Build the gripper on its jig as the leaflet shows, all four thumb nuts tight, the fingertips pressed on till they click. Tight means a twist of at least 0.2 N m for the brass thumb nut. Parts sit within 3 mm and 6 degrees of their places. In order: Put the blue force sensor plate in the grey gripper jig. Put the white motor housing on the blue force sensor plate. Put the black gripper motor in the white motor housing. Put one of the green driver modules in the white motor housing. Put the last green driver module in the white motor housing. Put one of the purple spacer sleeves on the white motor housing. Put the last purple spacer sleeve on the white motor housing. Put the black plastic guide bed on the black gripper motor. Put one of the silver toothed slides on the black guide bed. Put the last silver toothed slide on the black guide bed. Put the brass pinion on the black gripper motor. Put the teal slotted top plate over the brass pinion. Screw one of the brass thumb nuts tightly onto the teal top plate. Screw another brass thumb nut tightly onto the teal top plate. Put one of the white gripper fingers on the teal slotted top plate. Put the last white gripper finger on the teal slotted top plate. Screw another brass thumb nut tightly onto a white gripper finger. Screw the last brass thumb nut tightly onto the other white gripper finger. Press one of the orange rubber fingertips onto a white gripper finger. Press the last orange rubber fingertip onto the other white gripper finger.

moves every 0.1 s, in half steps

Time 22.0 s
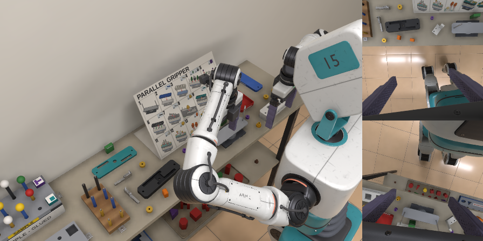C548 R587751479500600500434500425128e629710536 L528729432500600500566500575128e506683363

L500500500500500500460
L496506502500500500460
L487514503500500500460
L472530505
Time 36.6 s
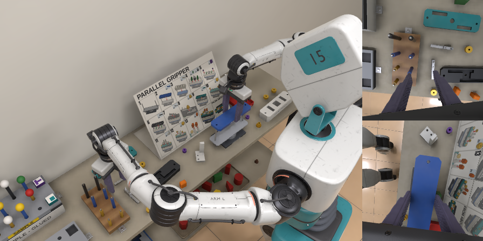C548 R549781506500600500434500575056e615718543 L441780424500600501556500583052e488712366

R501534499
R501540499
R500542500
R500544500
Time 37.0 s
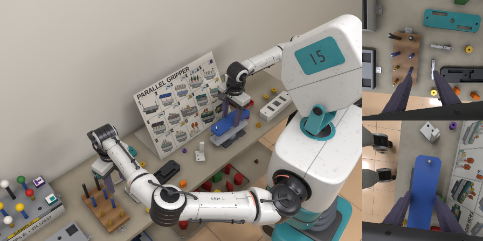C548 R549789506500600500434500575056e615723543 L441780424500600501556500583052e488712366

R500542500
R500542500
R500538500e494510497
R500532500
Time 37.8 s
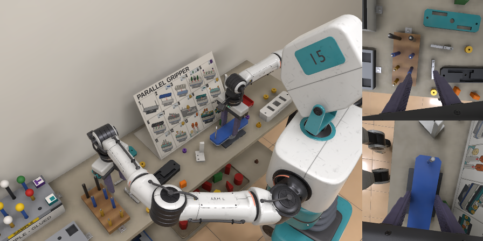C548 R549802506500600500434500575056e614728543 L441780424500600501556500583052e488712366

hold
R500504500501500499516
hold
hold
hold
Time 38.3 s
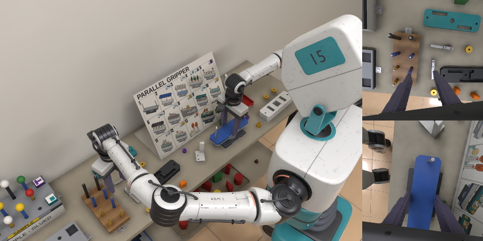C548 R549802506500600500434500575059e614728543 L441780424500600501556500583052e488712366

hold
R501500499500500500500
R501492499
R500480500
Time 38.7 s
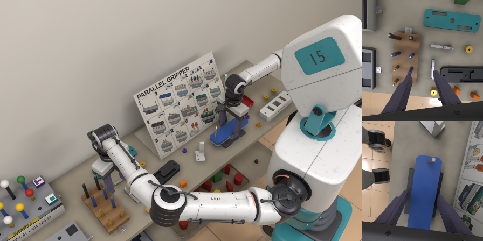C548 R549802506501600500434500575072e614728543 L441780424500600501556500583052e488712366

R504466504
R513456512
R535458527
R564472549
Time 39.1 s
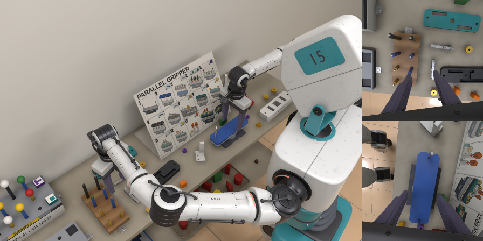C548 R553794509500600500434500575072e619724544 L441780424500600501556499583052e488712366

R590484567500498500500
R606494577
R613500578499498499500
R618504576499496499500
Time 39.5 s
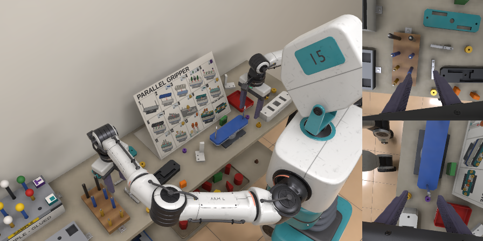C548 R575792525499600500433500574072e647725547 L441780424500600501556499583052e488712366

R615506573
R607506567501496499500
R593508559
R578508551500498497500
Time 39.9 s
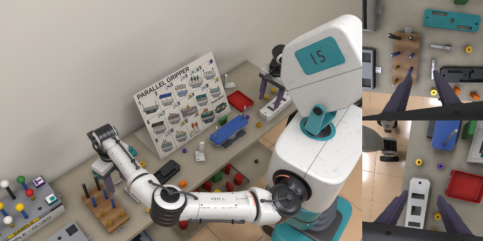C548 R600793541499600500431500572072e677727537 L441780424500600501556499583052e488712366

R561512540
R542518525
R525520515
R510520507
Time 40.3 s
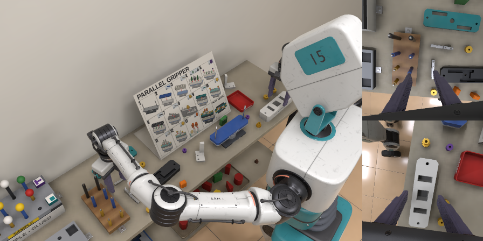C548 R608796546500600499431500572072e682728534 L441780424500600501556499583052e488712366

R501516501500500500500
hold
hold
hold
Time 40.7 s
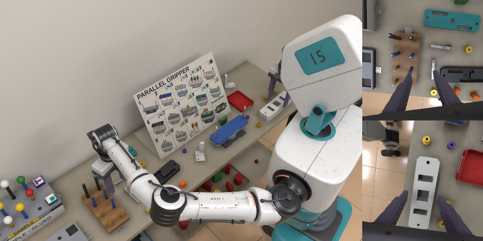C548 R608799546500600499431500572072e682728534 L441780424500600501556500583052e488712366

R499512501
R499524501
R499532501
R500534500
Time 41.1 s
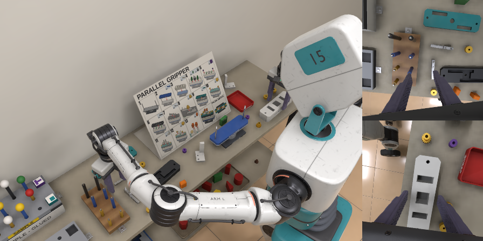C548 R608804546500600499431501572072e681728534 L441780424500600501556500583052e488712366

R500526500
R500516500
hold
hold
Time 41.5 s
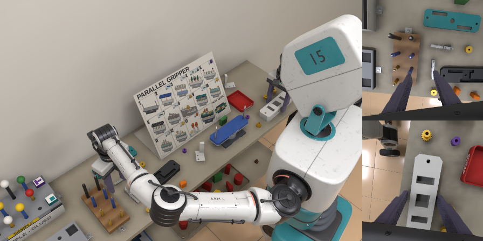C548 R608807546500600499431500572072e681728534 L441780424500600501556500583052e488712366

hold
R500500500500500500460
R500500500500500500460
R500500500500500500460
R499500499500500500460
R499500499500500500490
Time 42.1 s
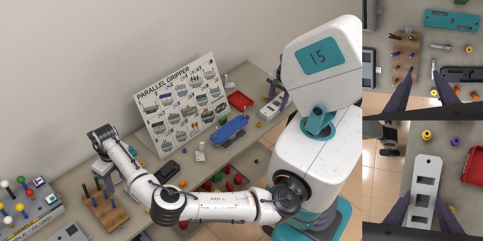C548 R608807546500600499431500572056e681728534 L441780424500600501556500583052e488712366

R500500500500500500490
R500494500500500500490
R500482500
R494460495
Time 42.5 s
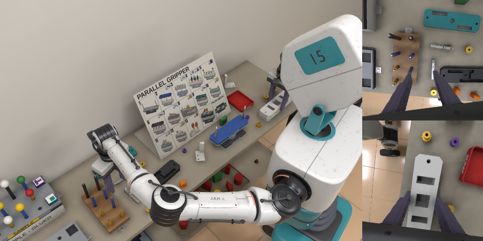C548 R608805546500600499431501572056e681728534 L441780425500600501556500583052e488712366

R485440481
R466428457
R445428433
R432436418e428480537 Le500500500
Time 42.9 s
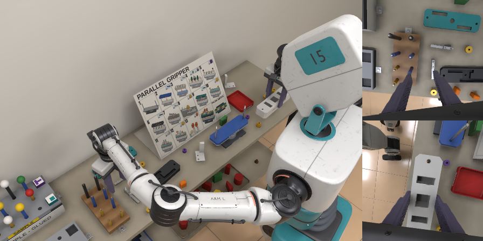C548 R599790535500600500431500572056e676727538 L441780424500600501556500583052e488712366

R426444409500502500500e409470539
R423450407
R421456405497502500500
R419458411497504500500
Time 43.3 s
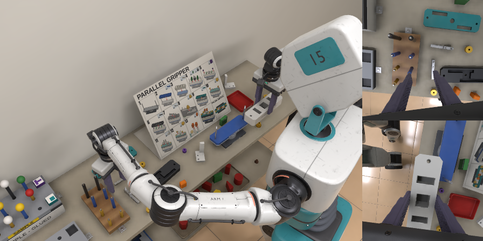C548 R582779515501600500432501573056e653721545 L441780424500600501556500583052e488713366

R418460418499504501500
R422466428
R431470439499502501500
R443476450e423474486
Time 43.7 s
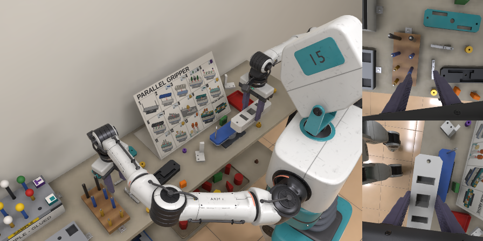C548 R567772500501600499434501575056e628715545 L441780424500600501556500583052e488713366

R453482462499502501500e443476485
R466486472
R478490482
R488494492
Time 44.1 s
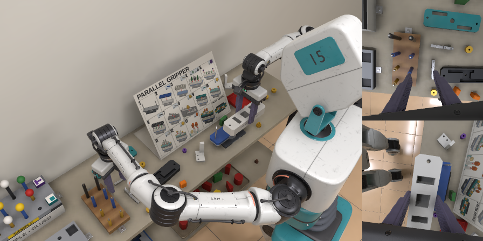C548 R560770494501600499434501575056e618711542 L441780424500600501556500583052e488712366

R497496497
hold
R500498500
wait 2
R492500509
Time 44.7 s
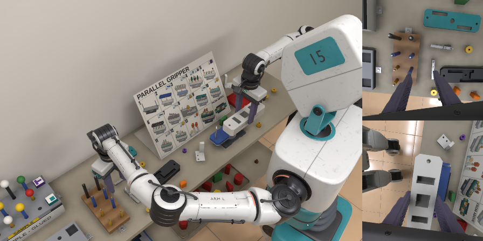C548 R560770494500600499434501575056e617711542 L441780424500600501556500583052e488712366

R484500520
R470502535
R459504547
R461510545
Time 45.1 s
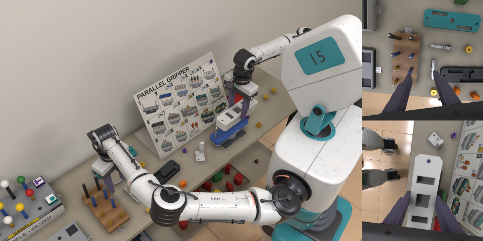C548 R553771503501600499434502575056e616712542 L441780424500600501556500583052e488712366

R469514534
R482518519
R493518507
R499516501
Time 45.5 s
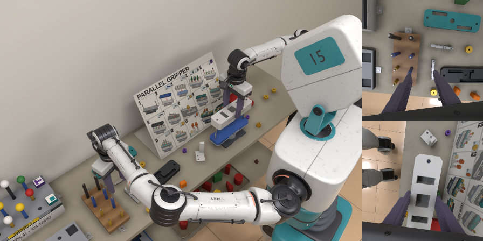C548 R549775506500600499434501575056e615715542 L441780424500600501556500583052e488712366

R500510500
R500504500
hold
hold
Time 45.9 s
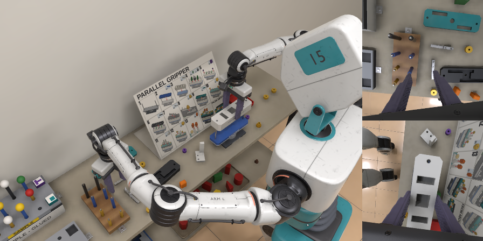C548 R549777506501600499434501575056e615716542 L441780424500600501556500583052e488712366

R500508500
R500522500
R500538500
R500550500
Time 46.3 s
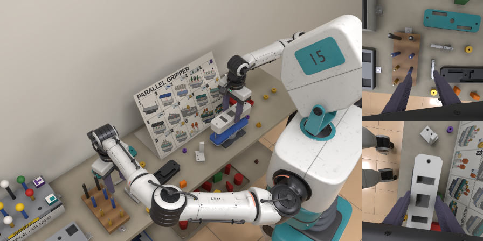C548 R549783506501600499434501575056e615718543 L441780424500600501556500583052e488712366

R500556500
R500552500
R500540500e501510501
R500532500
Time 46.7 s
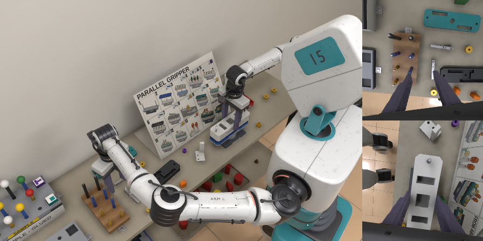C548 R549794506501600499434501575056e615723543 L441780424500600501556500583052e488713366

R500520500
R499512499
R500504500
hold
hold
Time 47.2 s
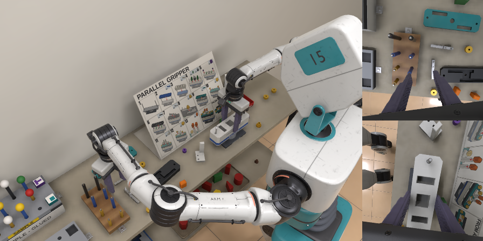C548 R549796506500600499434500575056e615724543 L441780424500600501556500583052e488713366

R500502500500500500511
hold
hold
hold
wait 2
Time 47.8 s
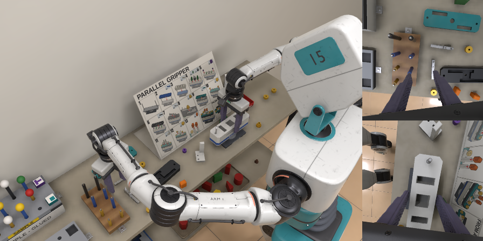C548 R549796506500600499434501575067e615724543 L441780424500600501556500583052e488713366

R500494500
R500480500
R500462500500502500500
R500444503500504500500
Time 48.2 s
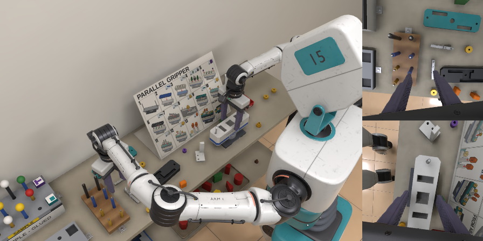C548 R549790506500600499435501576067e615722543 L441780424500600501556500583052e488713366

R505442513499516501500
R510454528496538504500
R516472548495562506500
R518484563490582507500
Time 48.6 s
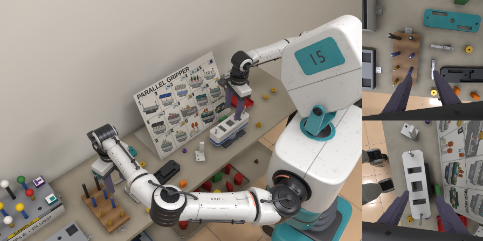C548 R552781516494600496474503596067e626719546 L441780424500600501556499583052e488713366

R520492570488594508500
R523496573485598505500e574506509
R524498574483600503500e572502504
R523498576482600502500
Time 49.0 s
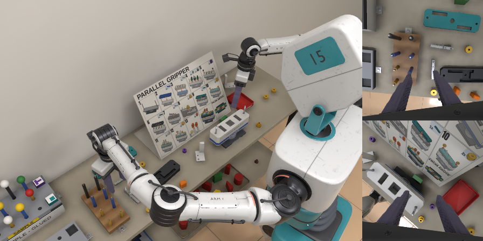C548 R556781530487599491538514591067e638720547 L441780424500600501556499583052e488712366

R523498576479598502500
R523498576477598501500
R523498576474598498500
R520498576473596497500
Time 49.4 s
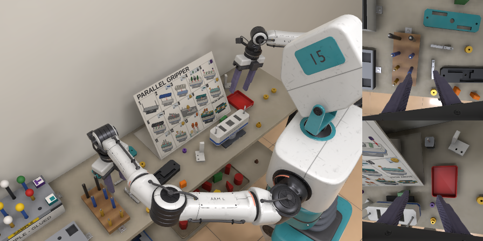C548 R561780547478596485589526538067e649722546 L441780424500600501556499583052e488712366

R508502573470594497500
R493506570469594496500e500502500
R470510565467592494500e475500504
R446514559466590493500e448498506
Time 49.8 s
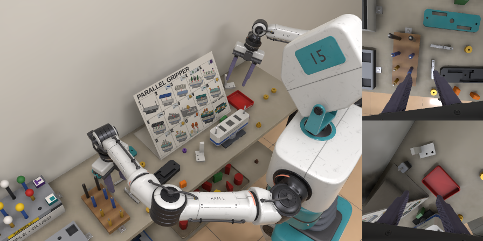C548 R558781562469593480591523465067e649723546 L441780424500600501556500583052e488712366

R434518551466582493500
R432516544470570494500
R439516536476554494500
R445512530481540494500
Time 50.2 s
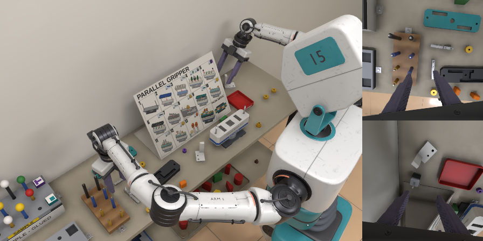C548 R544785571463590476564505423067e634725547 L441780424500600501556500583052e488713366

R453514524487528496500
R468518517493518499500
R482518511497508500500
R493518505
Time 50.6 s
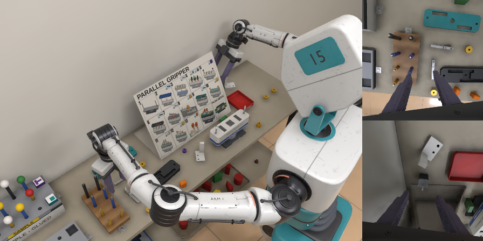C548 R538789574462589475554499416067e624727546 L441780424500600501556500583052e488713366

R497514500
hold
R500502500500502500500
hold
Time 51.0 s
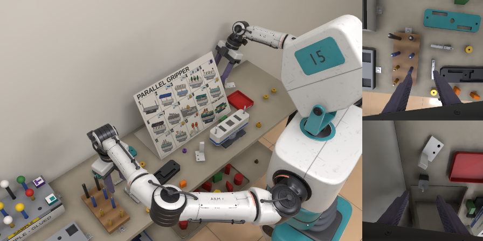C548 R538790574462589475554500416067e623727546 L441780424500600501556500583052e488713366

R500500500500500500500
R501504501500498500478
R503512503
R503526503
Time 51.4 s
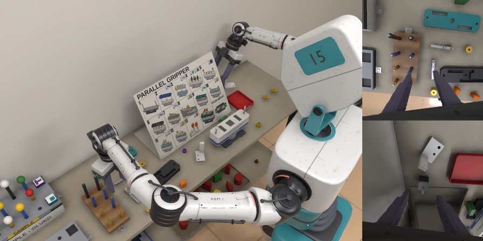C548 R538792574462589475554500416067e623728545 L441780424500600501556500583052e488713366

R501538501
R500540500
R500534500
R500524500
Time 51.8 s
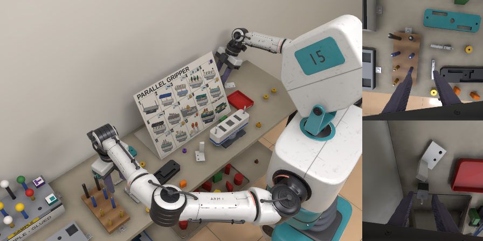C548 R538800574462589475555499416045e623732545 L441780424500600501556500583052e488713366

R500516500
R497508500
hold
R500500500
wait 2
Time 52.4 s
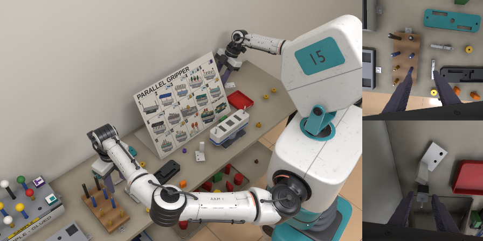C548 R538801574462589475554500416045e622733545 L441780424500600501556500583052e488713366

R500500500500500500460
R500500500500500500460
R500500500500500500460
hold
R500500500500500500464
hold
